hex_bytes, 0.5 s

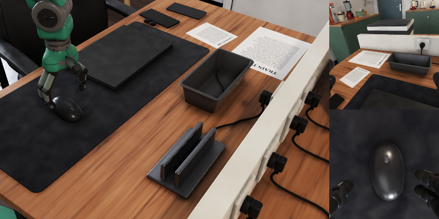R -230 619 773, 0 100 0, -69 0 -73, 82, tips 0 -50 146, 12 49 147, -12 49 147. L -174 387 1084, 97 22 -13, -16 16 -97, 126, tips 0 75 145, 12 -74 147, -12 -74 147. Camera 683, 3 65 76, 100 -5 0

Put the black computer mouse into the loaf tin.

7F38519BA7F67F97D481280085A7FA8007B38008007B8800800800800800800800000800800800800800800800800800
